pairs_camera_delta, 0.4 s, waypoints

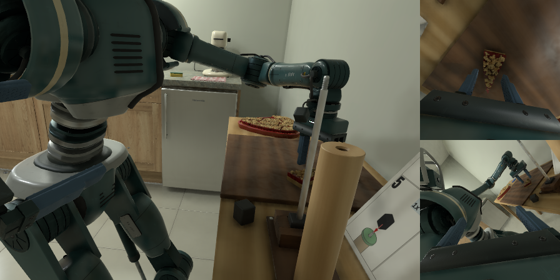R -158 -8 270, 43 -29 86, 69 71 -11, 110. L 240 58 638, -5 94 34, -46 -32 83, 51. Base. Camera 314, 5 -94 -34

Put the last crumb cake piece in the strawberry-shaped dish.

R: position x=+0 y=+0 z=+0 | L: position x=-1 y=+8 z=+3 rotation rx=-0.1 ry=+0.0 rz=-0.1 | base forward=+0 left=+0 turn_left=+0.0
